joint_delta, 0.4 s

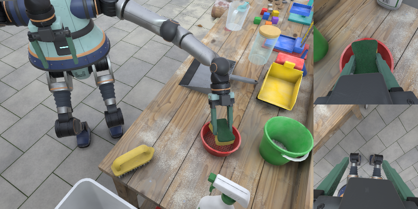R joints 124 3 -96 72 -56 97 -111, 409 30 299, 0 0 -100, 0 -100 0, 80. L joints 68 51 -52 41 82 -56 -26, 652 531 81, 63 -6 -77, -10 -100 0, 45. Torso joints 230. Camera 1026 183 731, -64 17 -75, 25 97 1

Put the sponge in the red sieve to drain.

L460471517449515545453498
